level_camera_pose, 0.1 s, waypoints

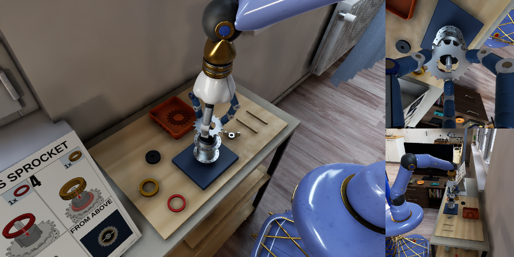R 54 458 429, -1 100 -1, 70 0 -72, 58, tips 0 -37 146, 31 17 146, -34 18 146. Camera 635, 2 75 66, 100 -2 0
R513615357499600499570500428058t500500500i500500500m500500500

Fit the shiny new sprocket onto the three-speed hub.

R514619357499600500570501428043t500505499i491496497m509496498
